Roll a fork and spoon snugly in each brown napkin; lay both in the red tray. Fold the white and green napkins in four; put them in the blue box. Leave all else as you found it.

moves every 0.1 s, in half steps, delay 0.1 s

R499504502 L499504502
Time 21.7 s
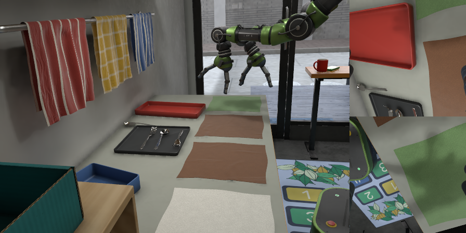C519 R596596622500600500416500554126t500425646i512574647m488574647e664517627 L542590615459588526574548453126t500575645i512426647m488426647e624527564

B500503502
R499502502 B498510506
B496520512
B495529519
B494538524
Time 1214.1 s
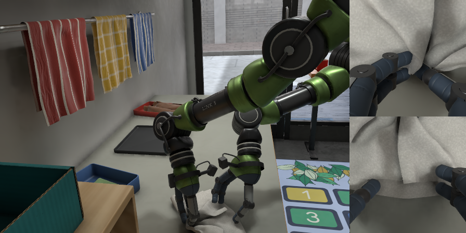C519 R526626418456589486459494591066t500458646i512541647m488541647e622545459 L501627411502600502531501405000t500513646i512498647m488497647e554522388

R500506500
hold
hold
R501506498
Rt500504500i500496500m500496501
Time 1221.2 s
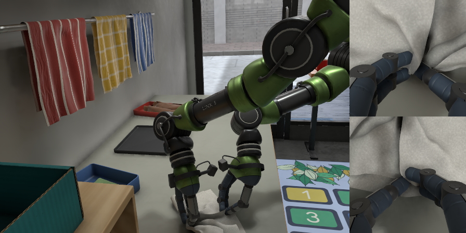C519 R526627418458590490458491590003t500494646i512506648m488520646e621544458 L501627411502600502531501405000t500513646i512498647m488497647e553521388

hold
Ri500484493
Ri500483492
hold
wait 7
Rt500508495i500486493m500501500 L503496497509500502500
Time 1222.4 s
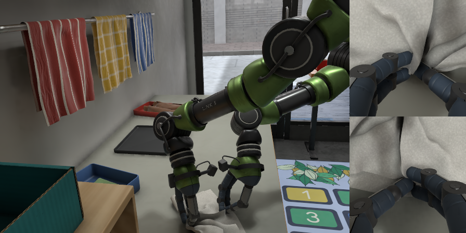C519 R526627418458590490458491590000t500498644i512507649m488511644e621544458 L501627411502600502531501405000t500513646i512498647m488497647e554522388

R502498500t500491501i500503498m500510502 L503494497516500507500
Rt500472502i500517499m500521503 L505494495522500507500
R504496499t500467502i500524499m500521503 L505492495525500509500
R502494500t500472501i500523499m500523502 L505492495527500508500
Rt500481500i500518499 L503492495527498510500
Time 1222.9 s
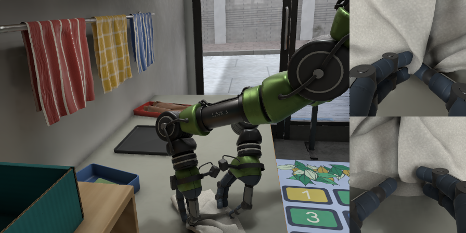C519 R527627418458590490458491590034t500474645i512523647m488528646e621545459 L501626411498599514531514406000t500513646i512498647m488497647e562530381

R500494500501500498500t500487499m500506500 L503494493531498511500
R498492500501500494500t500491499 L505496495536498512500
R498490499500500492500t500497500 L504496493540500513500
R498490500500500490500t500503500m500499500 L504496493543500515500
R500490500500500490500t500505501m500499500 L504496493543498517500
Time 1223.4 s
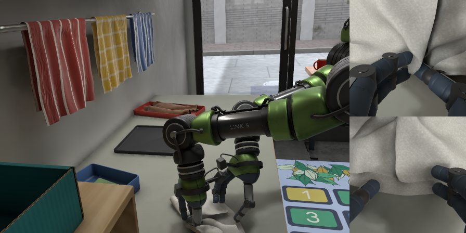C519 R526626418462592490457492590062t500458645i512536646m488537646e620544458 L501625410491592537530538413000t500513646i512498647m488497647e574538370

R498490500500502490500 L503496493541498515500
R500494500501502487500 L503498495529498512500
R500498500503502487500t500501500
R500500500505500485500 L502498500507500503500
R498502499505500485500
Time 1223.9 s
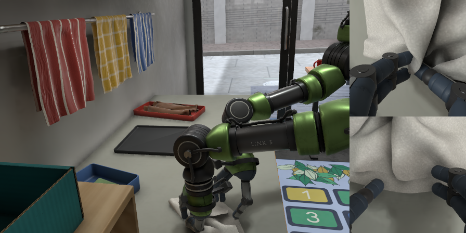C519 R526625418470595491458495590057t500462646i512536646m488537646e616544458 L501625409483581556527559424000t500512646i512498647m488497647e582542363

R500502498505500485500
R500502498505500485500
R500502500505500485500
R500502500505500485500
R500502500505502485500
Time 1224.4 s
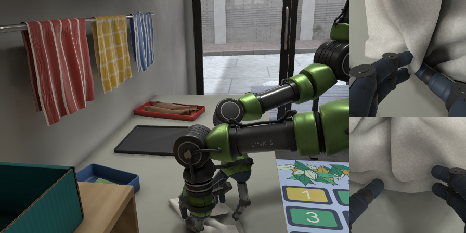C519 R526625418480598494457497590057t500463645i512536646m488537646e610542456 L501625409484581557527559424000t500512646i512498647m488497647e583542363

R500504500505502486500
R500504500
R502508500501500494500
R502508500
R502510501 L502500501
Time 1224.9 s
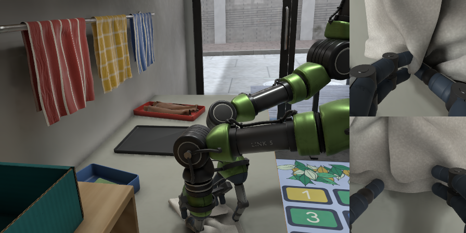C519 R526627418488599496458499591057t500463645i512536646m488536646e604541455 L501625409484581557527559424000t500512646i512498647m488497647e583542363

hold
hold
hold
hold
R500502498501500498500m500500501
R498500499
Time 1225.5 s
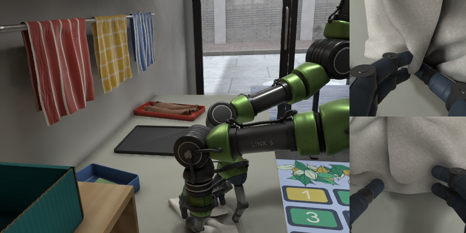C519 R526627418488599496458499591056t500463645i512536646m488536646e603540454 L501625409483581557527559424000t500512646i512498647m488497647e583542363

hold
R498502499
R498504499
hold
R500506500
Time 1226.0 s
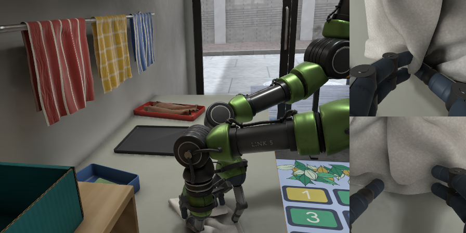C519 R525627418490599497458498591056t500463645i512536646m488536646e602540454 L501625410483581557527559424000t500512646i512498647m488497647e583542363

hold
Rt500504500i500496500m500496500
Rt500505500i500495500m500495500
hold
Rt500505500i500495500
Rt500505500i500495500m500495500
Ri500495500
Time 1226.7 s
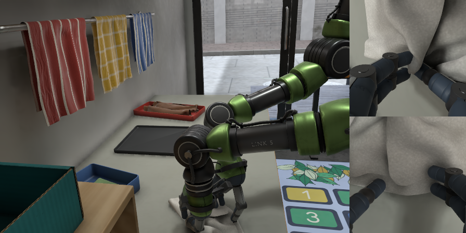C519 R525627418490599497458498591051t500465645i512531647m488535646e602540454 L501625410483581557527559424000t500512646i512498647m488497647e583542363

Rt500505500i500495500m500500501
Rt500505500i500495500
Rt500505500i500495500
Rt500505500i500495500
Rt500505500i500495500
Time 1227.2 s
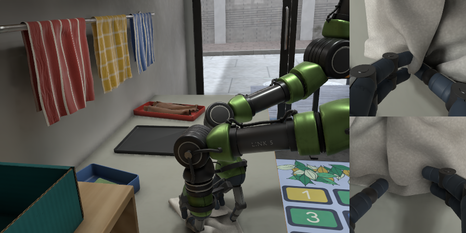C519 R525627418490599497458498591044t500468646i512524647m488534647e601540454 L501625409483581557527559424000t500512646i512498647m488497647e583542363

Rt500505500i500495500
Rt500505500i500495500
Rt500506500i500495500
Ri500495500
Rt500506500i500495500
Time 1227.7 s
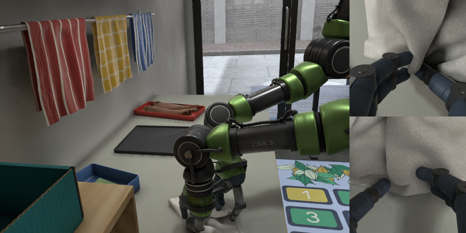C519 R525627417490599497458499591038t500471646i512517647m488535647e602540454 L501625409483581557527559424000t500512646i512498647m488497647e583542363

Rt500506499i500495500m500499500
Rt500507499i500495500
Ri500495500
Rt500506500i500495500
Rt500505500i500495500
